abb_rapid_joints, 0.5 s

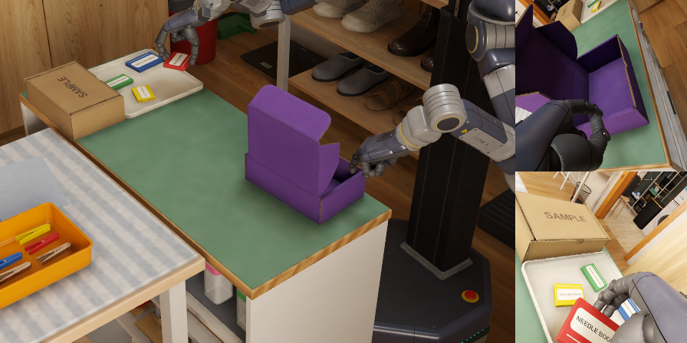R joints 54 61 -58 101 20 -107 62, 523 -369 944, 7 -3 -100, 65 -76 6, 50, tips 15 11 124, 24 76 125, 7 76 125, -10 43 56, -22 42 51. L joints 63 58 -50 98 83 -102 -39, 443 278 939, -2 3 -100, -47 88 4, 0, tips 33 -78 94, 29 -110 121, 5 -41 63, -10 -38 59, -22 -37 55. Torso joints 509. Base. Camera 1424 1235 1954, -47 -65 -59, -82 57 1
T_ROB_R: MoveAbsJ [53.8,60.7,-58.2,101.1,20.3,-107.1,61.9], vmax, fine, tool0;
T_ROB_R: g_MoveTo 49.9;
T_ROB_R: Set_thumb [15.0,11.2,124.3];
T_ROB_R: Set_index [23.5,76.1,125.1];
T_ROB_R: Set_middle [6.6,76.0,125.4];
T_ROB_R: Set_ring [-9.9,43.2,55.9];
T_ROB_R: Set_little [-21.8,41.7,51.1];
T_ROB_L: MoveAbsJ [62.9,58.1,-50.2,97.5,82.5,-102.2,-39.5], vmax, fine, tool0;
T_ROB_L: g_MoveTo 0.0;
T_ROB_L: Set_thumb [32.9,-77.7,94.5];
T_ROB_L: Set_index [28.8,-109.7,121.0];
T_ROB_L: Set_middle [5.3,-40.5,63.5];
T_ROB_L: Set_ring [-9.8,-37.7,58.8];
T_ROB_L: Set_little [-21.9,-37.5,54.9];
Set_torso [508.7];
Set_base [0.0,0.0,0.0];

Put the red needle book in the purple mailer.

T_ROB_R: MoveAbsJ [51.0,58.6,-61.8,109.8,23.8,-101.2,55.7], vmax, fine, tool0;
T_ROB_R: g_MoveTo 35.1;
T_ROB_R: Set_thumb [15.7,23.3,123.3];
T_ROB_R: Set_index [22.8,69.6,124.2];
T_ROB_R: Set_middle [6.3,69.6,124.1];
T_ROB_R: Set_ring [-10.1,43.4,55.7];
T_ROB_R: Set_little [-21.2,40.8,51.6];
T_ROB_L: MoveAbsJ [63.0,58.1,-50.3,97.5,82.5,-102.1,-39.5], vmax, fine, tool0;
T_ROB_L: Set_thumb [32.8,-77.7,94.5];
T_ROB_L: Set_index [28.9,-109.4,121.4];
T_ROB_L: Set_middle [5.3,-40.5,63.4];
T_ROB_L: Set_ring [-9.9,-38.0,59.1];
T_ROB_L: Set_little [-21.8,-37.5,55.0];
Set_base [-0.1,0.1,0.0];
